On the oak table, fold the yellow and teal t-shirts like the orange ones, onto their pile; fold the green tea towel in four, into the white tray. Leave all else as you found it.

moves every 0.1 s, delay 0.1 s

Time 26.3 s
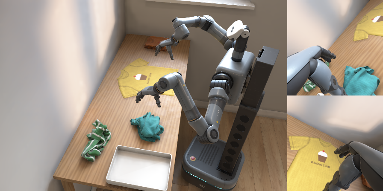C543 R541746620500600500414499550096t517487622i529606624m506607625r482607621e618713677 L516753513500600501587500450096t517513622i529394623m506393625r482393621e592766465

hold
R500498500 L500498500
R500492500e500492500 L500492500e500492500
R500485500e500484500 L500485500e501485500
R501479500e500479500 L501478500e500479500
R501474500e500477499 L501474500e498476500
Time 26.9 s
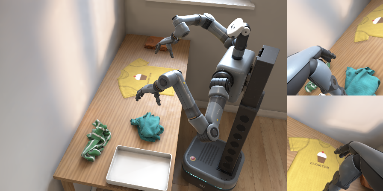C543 R541741620500600500414500550096t517487622i529606624m506607625r482607621e618710677 L516748513500600501586500450096t517513622i529394623m506393625r482393621e591763465

R500474500e500477499 L500474500e498476500
R500477500e500478500 L500476500e499478500
R500480500e500479500 L500479500e500479500
R500479500e500479500 L500479500e500479500
R500480500e500480500 L500481500e501480500
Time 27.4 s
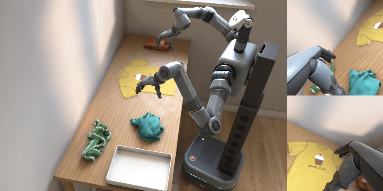C543 R541727620500600500414500550096t517487622i529606624m506607625r482607621e618695677 L516734513500600501587500450096t517513622i529394623m506393625r482393621e591748464

R500479500e500479500 L500479500e500480500
R500480500e500479500 L500479500e500480500
R500480500e500480500 L500480501e501480500
R501484500e500482501 L501485501e503482500
R501491500e500488501 L501491500e504489500
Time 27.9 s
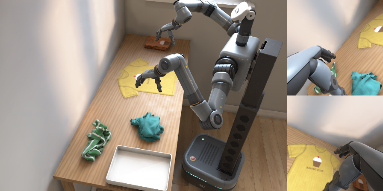C543 R541717620500600500414499550096t517487622i529606624m506607625r482607621e617686677 L516724513500600501587500450096t517513622i529394623m506393625r482393621e591739465

hold
hold
hold
hold
hold
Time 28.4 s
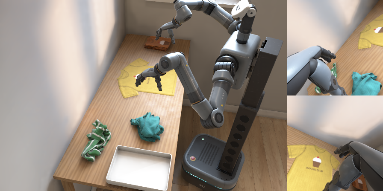C543 R541716620500600500414500550096t517487622i529606623m506607625r482607621e617684677 L516723513500600501587500450096t517513622i529394623m506393625r482393621e592736465

B500500498
B500500492
B500500482
B500500471
R500500502 L500500502 B500500461
R501500503 L500499503 B500500453
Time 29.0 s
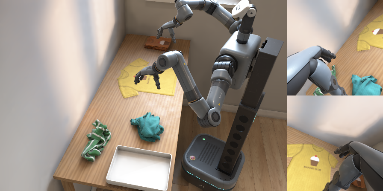C543 R544716625500600501416499554096t517487622i529606624m506607625r482607621e622683679 L514723519500600501584501446096t517513622i529394623m506393625r482393621e587736468

B500500447
B500500441
L500500500 B500500435
B500500429
L501500501 B500500423
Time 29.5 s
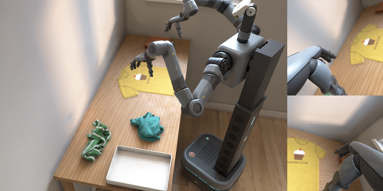C543 R560716650500600500431499572096t517487622i529606623m506607625r482607621e652684684 L506723554500600501569500428096t517513622i529394623m506393625r482393621e563736489

B500500421
R502500501 B500500419
B500500417
B500500418
L500499500 B500500419
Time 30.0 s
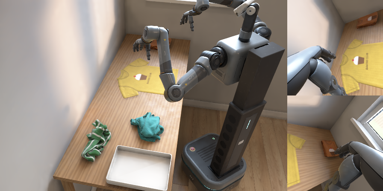C543 R586716674500600500453500588096t517487622i529606623m506607625r482607621e681684682 L508723595501600501547500412096t517513622i529394623m506393625r482393621e547736514

R500499500 B500500421
B500500424
B500500429
B500500435
L500500499 B500500442
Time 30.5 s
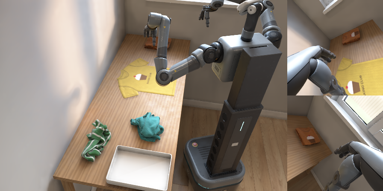C543 R619716690500600500480500598096t517487622i529606623m506607625r482607621e713684670 L522723637501600500520500402096t517513622i529394623m506393625r482393621e536736548

R499500499 B500500449
L499500498 B500500457
B500500466
R499499499 B500500474
B500500483
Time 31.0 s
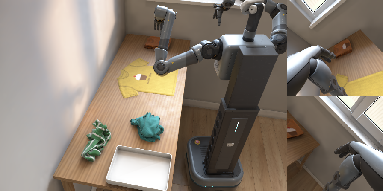C543 R642716694500600500498500600096t517487622i529606624m506607625r482607621e730684659 L537723660501600500502500400096t517513622i529394623m506393625r482393621e534736571

R498500499 L499500499
B507500499
R499500500 B521500501
B536500501
B547500501
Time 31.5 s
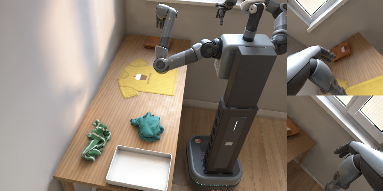C543 R645715698500600501502499600096t517487622i529606624m506607625r482607621e733683665 L539722667501600501499501400096t517513622i529394623m506393625r482393621e535736583

B553500501
L500501503 B553500501
B545500501
B533500500
B517500500
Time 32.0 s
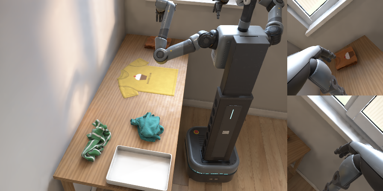C543 R646716726500600500501500600096t517487622i529606623m506607625r482607621e733684687 L540723695501600500499500400096t517513622i529394623m506393625r482393621e535736604

B504500503
B499500508
B500500516
B502500525
B504500533
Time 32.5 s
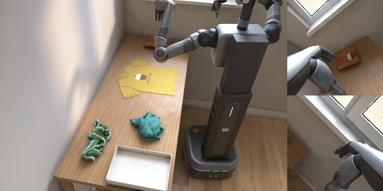C543 R643715728500600501499499600096t517487622i529606623m506607625r482607621e731683693 L538722694501600501501501400096t517513622i529394623m506393625r482393621e535736606

L499501502 B504500538
R499500500 L499500499 B504500544
B505500551
B506500557
R499500500 B506500562
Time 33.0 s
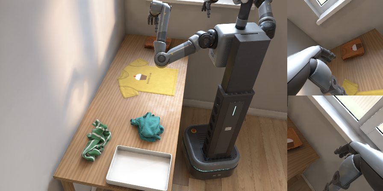C543 R621715727500600501482499598096t517487622i529606623m506607625r482607621e711683708 L523723675501600501518500402096t517513622i529394623m506393625r482393621e536736585

L499501501 B506500568
R499500500 B507500573
L500499498 B508501576
B508501579
B508501581
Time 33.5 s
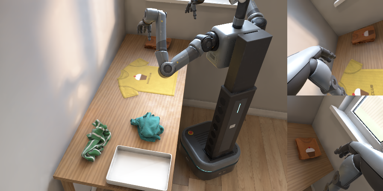C543 R592716718500600500459500591096t517487622i529606623m506607625r482607621e687683720 L509723645501600501541500409096t517513622i529394623m506393625r482393621e543737562

B508501582
B508501584
B508501585
B508501585
L500500499 B508501583
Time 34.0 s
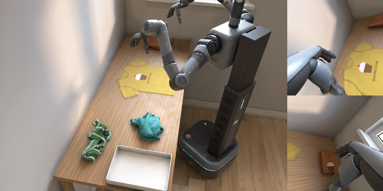C543 R559716697500600500433500574096t517487622i529606623m506607625r482607621e649683728 L503723602500600501567500426096t517513622i529394623m506393625r482393621e560737533

B508501581
B507501579
B507501576
B507501572
B507501567
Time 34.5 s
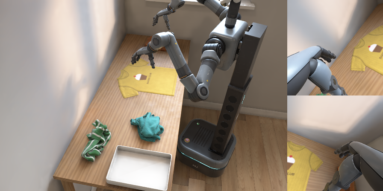C543 R533716664500600500413500549096t517487622i529606623m506607625r482607621e605683722 L511723556500600501588500452096t517513622i529394623m506393625r482393621e590737508

B506501562
B505501557
B505501550
L501500501 B504501544
R501500501 B503501538
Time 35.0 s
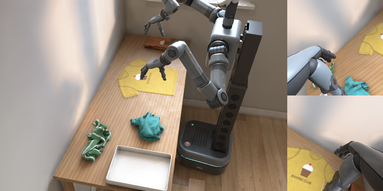C543 R523716639500600500404499528096t517487622i529606623m506607625r482607621e581683711 L524723528500600501596501472096t517513622i529394623m506393625r482393621e610737500

B503501532
L500499501 B503501524
R500500501 B502501516
R500500502 L499500502 B500501508
hold
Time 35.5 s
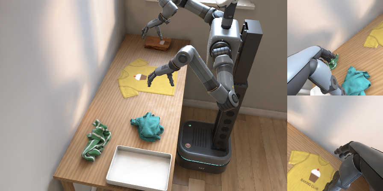C543 R520716628500600500402499519096t517487622i529606623m506607625r482607621e573683707 L531723518500600501598500481096t517513622i529394623m506393625r482393621e618737497

hold
hold
hold
hold
B500500500
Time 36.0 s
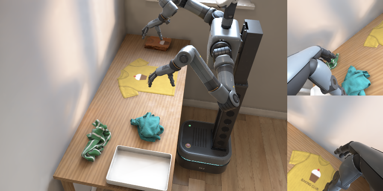C543 R520716627499600500402499519096t517487622i529606623m506607625r482607621e573683706 L532723518500600501598500481096t517513622i529394623m506393625r482393621e619736497

R502501498499499499500
R504504495496498498500
R506508490493496497500
R509511486490494495500e501509507
R513512481487493493500e501510507
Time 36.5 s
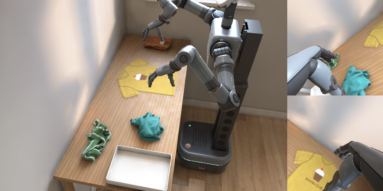C543 R522718624503600493401504514096t517487622i529606623m506607625r482607621e573687708 L532723517500600501598500481096t517513622i529394623m506393625r482393621e619736497

R517512478483493492500e501516509
R521511474480492491500e501521510
R525507472476492489500e503522512
R529503470472493487500e504524512
R530495470470494486500e506527515
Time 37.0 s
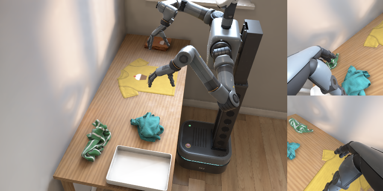C543 R534723609524589460403524495096t517487622i529606623m506607625r482607621e574697714 L532723517500600501598500481096t517513622i529394623m506393625r482393621e619736497

R531486471466496484500e507531513
R529477475463498482500e510534515
R525468482461501480500e513535516
R518459490459504478500e516534516
R507452499457508475500e518534515
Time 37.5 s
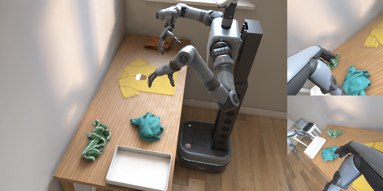C543 R549713595546543422413540471096t517487622i529606623m506607625r482607621e577710720 L532723517500600501598500481096t517513622i529394623m506393625r482393621e619736497

R492447508456512471500e518533512
R475445517456516465500e515531507
R458447525456517457500e509527500
R445452532454516450500
R435462539451515446500
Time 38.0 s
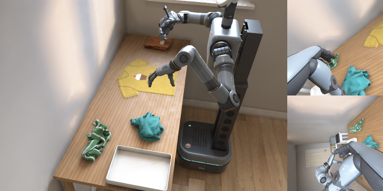C543 R541681600521451416433556451096t517487622i529606623m506607625r482607621e585726725 L532723518500600501598500481096t517513622i529394623m506393625r482393621e619736497

R430478546449513445500
R431496551447511445500e496520486
R435514552445510447500e496517486
R443530551445510450500e496515486
R451545548446511452500e497515486
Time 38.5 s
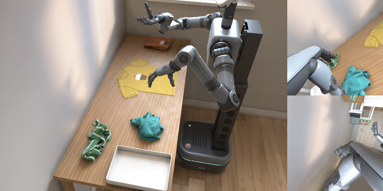C543 R502672627434426490472537411096t517487622i529606623m506607625r482607621e584736718 L532723518500600501598500481096t517513622i529394623m506393625r482393621e619736497

R460557544446513455500e498515486
R471564540447515458500e500514488
R481567538449517461500e502514490
R491566535453519465500e503514492
R499566534455522467500e505513494
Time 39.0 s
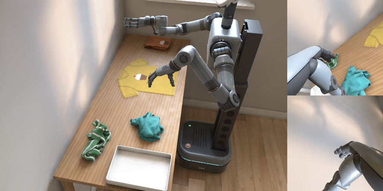C543 R481705652411517543454473416096t517487622i529606623m506607625r482607621e584744712 L532723517500600501598500481096t517513622i529394623m506393625r482393621e619736497

R505562531459523470500e506512496
R510555527464523473500e507511497
R514552524468523475500e507511498
R516544519472522479500e507509499
R517537515477520481500e507508499
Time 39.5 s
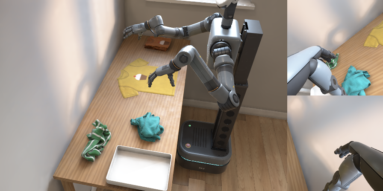C543 R486740668459586531410467472096t517487622i529606623m506607625r482607621e588751710 L532723518500600501598500481096t517513622i529394623m506393625r482393621e619737497

R517531512481518483500e506506499
R516526509484516485500e505505500
R514520507488513488500e504505500
R511515505491510491500e503504500
R507510503494507494500e502502500
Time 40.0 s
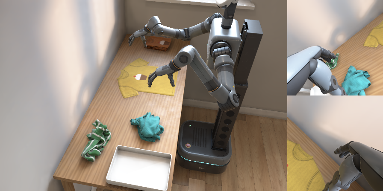C543 R496758674495600504401494512096t517487622i529606623m506607625r482607621e591755710 L532723518500600501598500481096t517513622i529394623m506393625r482393621e619737497

R504506502497504496500
R502502501
hold
hold
R499500500t500502500i500499500m500499500r500498500 L493504516t500498500i500501500m500501500r500502500
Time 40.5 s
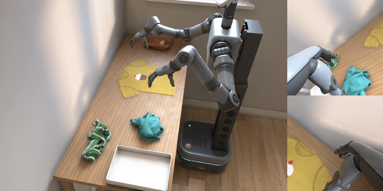C543 R498760674500600500402500518096t517487622i529606623m506607625r482607621e591755710 L532723518500600501598500481096t517513622i529394623m506393625r482393621e619736497

R498500500t500507502i500496501m500498500r500497500 L485508531t500493502i500504501m500502500r500503500
R497501501t500502501i500499501 L481509537t500498501i500501501
R496502501t500502501i500498501m500496500r500497500 L481510536t500498501i500503501m500504500r500503500
R497502500 L482511535
R497502500t500503501i500496501r500498500 L482512534t500497500i500501500r500502500
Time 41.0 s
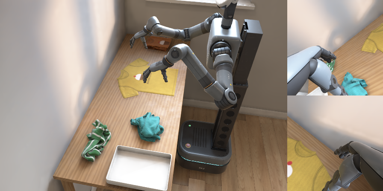C543 R497761674500600500402500517095t517491623i529603625m506603625r482602621e591755710 L523728535500600501598500481094t517509623i528400626m506397625r482397621e613730495

R497503500i500499500r500498500 L482513533t500498500i500498499r500502500
R496504501t500510502i500496501m500497500r500497500 L482514533500499501500t500491502i500502500m500503500r500504500
R496504501t500502500i500498500m500496500r500497500 L482515533t500499500i500500499m500504500
R496504501t500508501i500494501r500496500 L482515532t500492501m500502500r500504500
R496505501t500497499i500501499r500498500 L482515531t500501499i501493498m500502500r500502500e482470501
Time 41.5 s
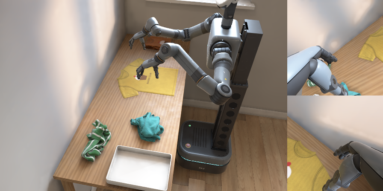C543 R495763675500600500402500517085t517498625i528598626m506599624r483599621e590755709 L514735551500600500598500482083t517503624i528406627m506401624r483401621e606722495

R495505501t500500499i500498499m500496500r500497500 L482516531t500499499i500496498m500504500r500503500
R495505501t500499500i500501500m500499500 L482517529i500497498
R495506501t500510501i500495501m500496500r500496500 L482517527t500498500i500498498m500504500r500503500e476481508
R495507501t500501500i500498500r500498500e500501499 L481518526m500503500e470508510
R495507500t500501499m500495500r500497500 L481519527t500497500i500500498m500504500r500503500
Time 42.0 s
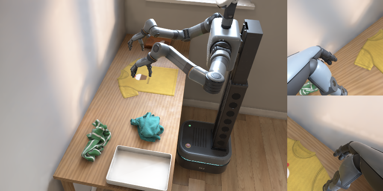C543 R492766675500600500402500517075t517503625i528594626m506595624r483594621e590755709 L503746568500600500598500482079t517500624i528404626m506406624r483406621e590708498

R495507500t500498499i500499499 L482520528i500501499
R495507501t500501499i500497499m500496500r500496500 L482520527t500497500i500504500m500503500r500504500
R495507501t500502500i500496500 L483520526i500505500
R494508501t500507500i500497500m500497500r500496500 L483520526t500497500i500505500m500503500r500503500
R494508501t500519500i499491501m500494500r500498500 L483521525i500504500r500502500
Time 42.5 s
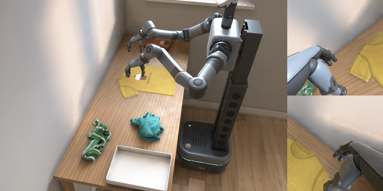C543 R489770675500600500402500517070t517504624i528590625m506590625r484590621e589755708 L493756583500600500598500482071t517497624i528409625m506410624r484410621e575724508

R494509501t500503500i500496500m500497500r500497500 L483521523t500493500m500502500r500503500
R495509501t500503500i500496500m500497500 L483522522499499500500t499498500i500502500m500502500
R495509501t500494499i500500499r500497500 L483521521t500496500i500503500r500503500
R494510501 L483522521500500501500t500488500i499508500m500505500
R494512501t500499500i500499500m500498500r500497500 L483523521t500498500i500504500m500504500r500503500
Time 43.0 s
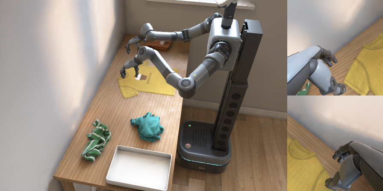C543 R486775676500600500401500517059t517510624i527585625m506586625r484586621e589755707 L484767593501600499598499483062t517492624i527413625m506413624r484414621e566732517

R494515501 L483525520t500496500i500503500
R493518501t500502500i500498500m500497500r500497500 L483526519t500503500m500502500r500503500
R492520501t500504500i500498500m500499500 L483527518
R492521501t500502500i500498500m500498500r500498500 L484529517t500501500i500502500m500502500r500503500
R492524501t500504500i500497500 L484530517t500497500m500501500
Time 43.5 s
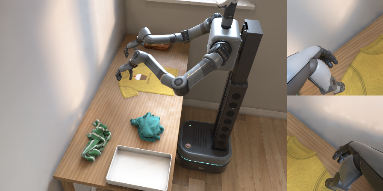C543 R482784676500600500401500517055t517511624i527583625m506583625r484583621e588756705 L475781604500600500598500482054t517488624i527417625m506417625r484417621e560739530

R492525501t500509500i500494500m500496500r500498500 L483530516t500499500i500502500m500502500r500502500
R492525502t500501500i500499500m500499500r500498500 L484531515t500496500i500502500e493507523
R493524502t500507500i500495500m500497500 L485530513t500490499i500506500m500504500r500501500
R496515501t500497500i500501500m500499500 L490518508t499500500i500501500m500501500
R499505500 Lt500503500i500499500
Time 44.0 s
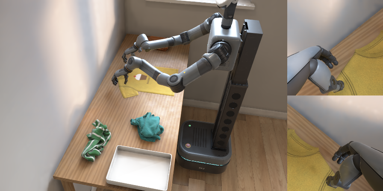C543 R478798677500600500401500517045t517518624i526578625m506580625r484581621e588757701 L466798612500600500598500482044t517481623i526422625m506420625r484419621e556744543

Rm500501500 L501500499
hold
hold
hold
R500502501 L500502500
